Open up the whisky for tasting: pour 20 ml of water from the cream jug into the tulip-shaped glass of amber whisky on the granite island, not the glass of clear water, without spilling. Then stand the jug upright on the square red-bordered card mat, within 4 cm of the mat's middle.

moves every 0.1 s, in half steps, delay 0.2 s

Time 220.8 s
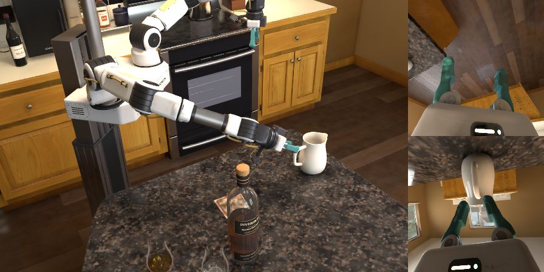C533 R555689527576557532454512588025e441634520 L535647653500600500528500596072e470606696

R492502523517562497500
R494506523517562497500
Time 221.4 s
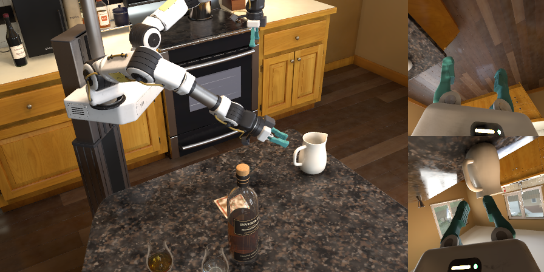C533 R551687532585552492511497599025e445611530 L535647653500600500528500596072e470606696

R488504522515564496500
R488506524514566498500
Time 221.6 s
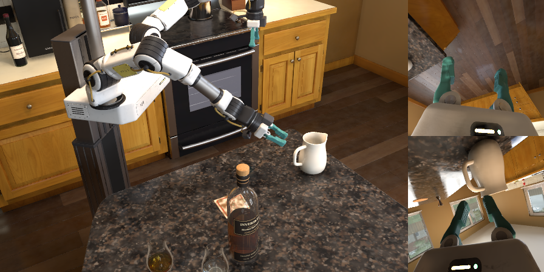C533 R550688534582552476533491594025e449608538 L535647653500600500528500596072e470606696

R490512525514564498500
R497532516514554500500
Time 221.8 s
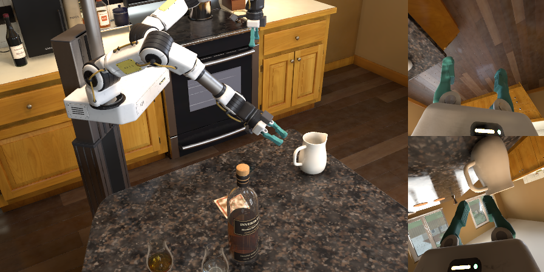C533 R549688535576553461553486584025e453607545 L535647653500600500528500596072e470606696

R506548501510540500500
R510548492506522499500
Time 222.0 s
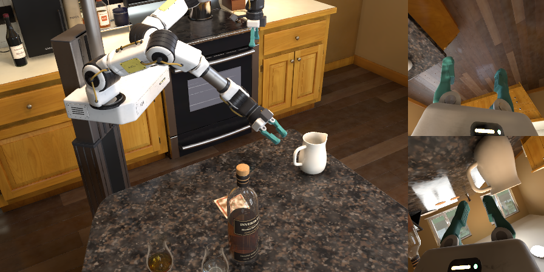C533 R548689538566555448570482569025e456609550 L535647653500600500528500596072e470606696

R508534491
R503516494
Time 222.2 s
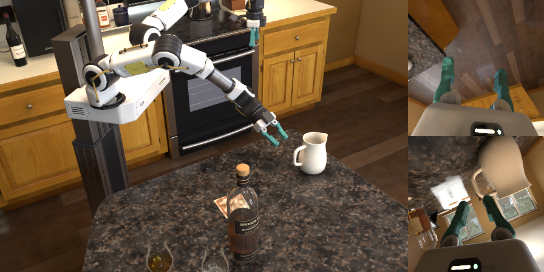C533 R549694538557557441579479557025e459615553 L535647653500600500528500596072e470606696

R498504498500500500500
hold
